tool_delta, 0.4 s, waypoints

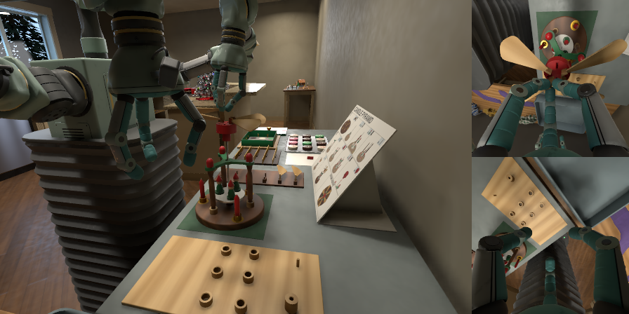R -116 115 332, 1 100 -2, -100 1 -8, 67, tips 0 -42 147, 36 21 146, -37 21 147. L -36 83 652, -20 98 -7, 94 21 27, 4, tips 0 12 146, 8 -4 147, -7 -4 147. Base. Camera 401, -1 33 94, 100 4 0

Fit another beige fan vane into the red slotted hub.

R500500500499500500501t500499500i501501500m500500500 L501499504500500498496t500500500i488502494m513500494 B500500500
